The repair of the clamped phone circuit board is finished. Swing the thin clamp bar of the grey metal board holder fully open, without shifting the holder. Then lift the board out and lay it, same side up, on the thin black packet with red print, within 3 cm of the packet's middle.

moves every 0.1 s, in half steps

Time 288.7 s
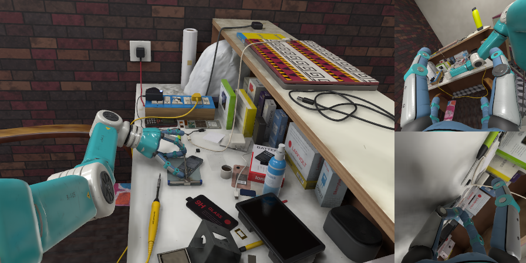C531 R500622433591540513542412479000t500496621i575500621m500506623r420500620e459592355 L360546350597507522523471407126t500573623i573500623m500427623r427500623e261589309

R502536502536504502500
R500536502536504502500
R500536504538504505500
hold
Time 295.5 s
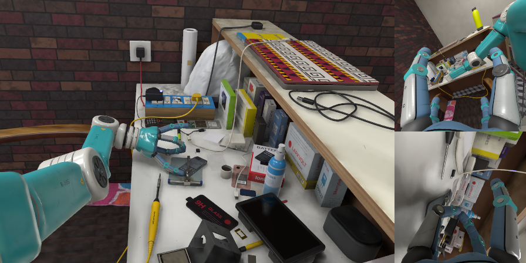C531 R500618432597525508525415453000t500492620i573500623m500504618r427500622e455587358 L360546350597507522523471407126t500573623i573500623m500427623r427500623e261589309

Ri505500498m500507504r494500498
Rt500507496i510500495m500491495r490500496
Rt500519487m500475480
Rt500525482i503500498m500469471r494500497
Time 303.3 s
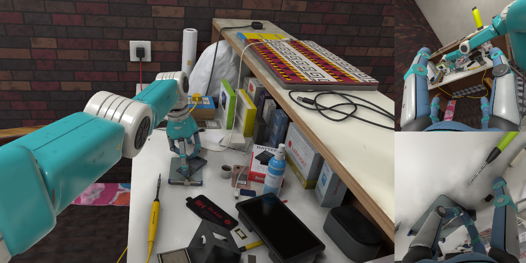C531 R503625434522598498597478495001t500495621i578500621m500509623r421500620e473564366 L360547352597507522523470407126t500573623i573500623m500427623r427500623e261589309

R490500499500492500500
R492500497500494500500
R492500497500494498500
R492500497498494498500
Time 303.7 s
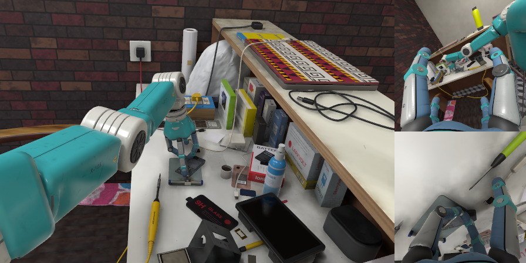C531 R502625434523597499597477500001t500495621i576500622m500509623r423500621e471570364 L360547352597507522523470407126t500573623i573500623m500427623r427500623e261589309

R492500499498494500500
R492500499500494500500t500521484
R492500499501496494500
R494502497499496490500
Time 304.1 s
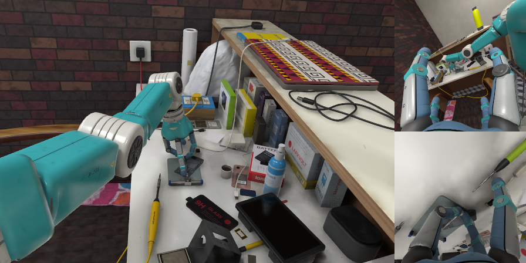C531 R501625434525597500597475504001t500495621i576500622m500509623r424500622e469572364 L360547351597507522523470407126t500573623i573500623m500427623r427500623e261589309

R496502500499498488500
R496502500499498488500
R496502500499498488500m500462462
R496504498500498486500
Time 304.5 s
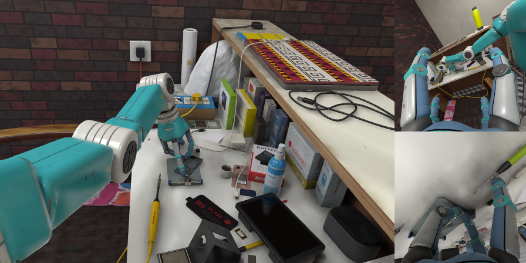C531 R500625434534594500594466506001t500495620i576500622m500510623r424500622e467575363 L360547351597507522523470407126t500573623i573500623m500427623r427500623e261589309

R498506498502500484500
R498506498502500484500t500519486
R498508498502500484500
R498510498500502482500
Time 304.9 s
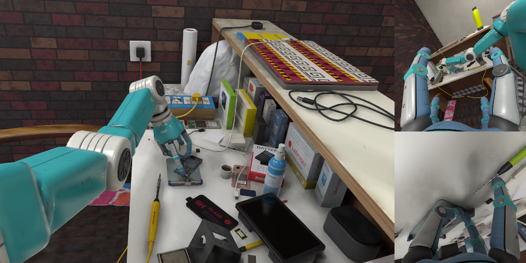C531 R500625434544590501589456505001t500497620i576500622m500510623r424500622e464579362 L360547351597507522523470407126t500573623i573500623m500427623r427500623e261589309

R498510498500502482500
R498510498502500482500t500517488m500460460
R498512498502500484500
R498512498500500484500t500515490
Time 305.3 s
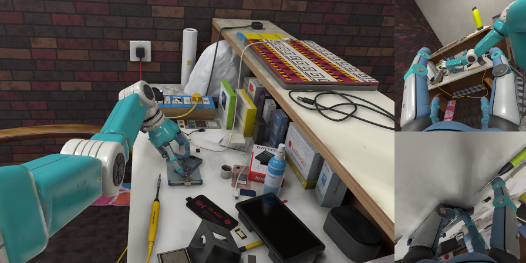C531 R499626434556583502583444504000t500498619i576500622m500512624r424500622e462582361 L360547351597507522523471407126t500573623i573500623m500427623r427500623e261589309

hold
Rt500513491m500459457
hold
hold
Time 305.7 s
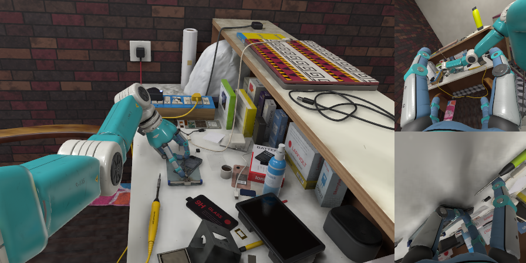C531 R499626434560580502580440505000t500499618i576500622m500512624r424500622e461582361 L360547351597507522523471407126t500573623i573500623m500427623r427500623e261589309

R502510496506502497500t500512492m500458456
R502512496511502495500
R502514496511500493500
R503516494513500494500
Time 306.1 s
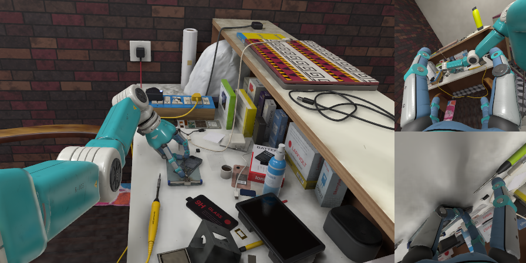C531 R499626434563578504578437502001t500498619i576500622m500512624r423500621e461585359 L360547351597507522523471407126t500573623i573500623m500427623r427500623e261589309

R503518494515500494500
R503522492515500494500t500520483m500461463
R503530492515502496500t500521483m500467470r502500501
R505534493518502498500
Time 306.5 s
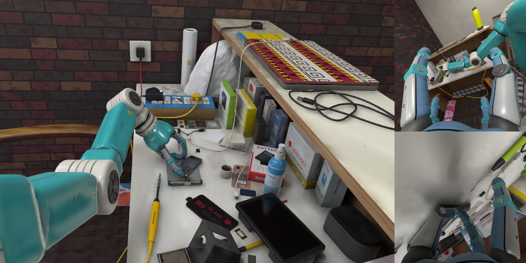C531 R499625434568573509573432498000t500496621i576500622m500506622r422500621e461589357 L360547351597507522523471407126t500573623i573500623m500427623r427500623e261589309

R505538491524502499500t500522481m500467467
R505542489528502499500
R507546491
hold
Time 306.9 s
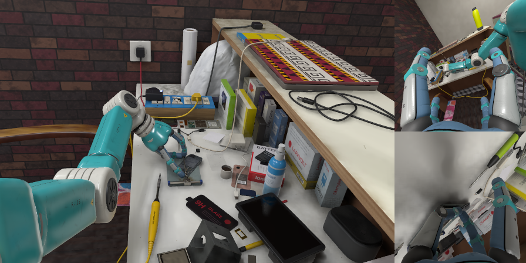C531 R499624433571570512571429495000t500496621i576500622m500506622r422500621e460592355 L360547351597507522523471407126t500573623i573500623m500427623r427500623e261589309

hold
hold
R507546491525504497500
R505544493528504489500
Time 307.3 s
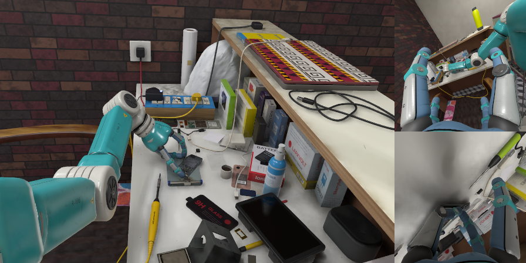C531 R499624433572568511569428495000t500496621i576500622m500506622r422500621e460592355 L360547351597507522523471407126t500573623i573500623m500427623r427500623e261590309

R505544493528504487500
R505542495528504487500
R505542495528506487500
R505538495530506488500
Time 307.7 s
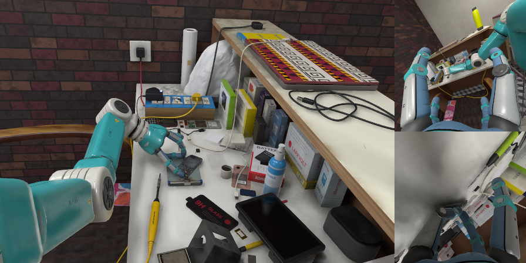C531 R499623433581558512559419491000t500496621i576500622m500506622r422500620e459592355 L360547351597507522523471407126t500573623i573500623m500427623r427500623e261589309

R502538496530504488500
R502536496530504488500
R504536497529504492500
R504536497529504495500
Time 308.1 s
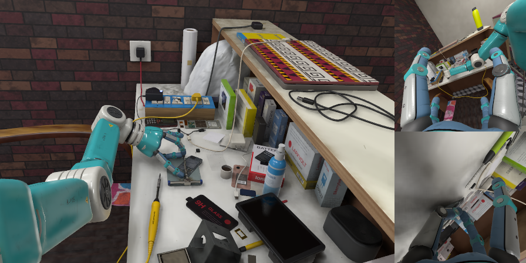C531 R499623433587548513550414487000t500496621i576500622m500506622r421500620e458593354 L360546351597507522523471407126t500573623i573500623m500427623r427500623e261589309

R504536499529504497500
R504536499531504498500
R504536499531504498500
R504536500531504498500
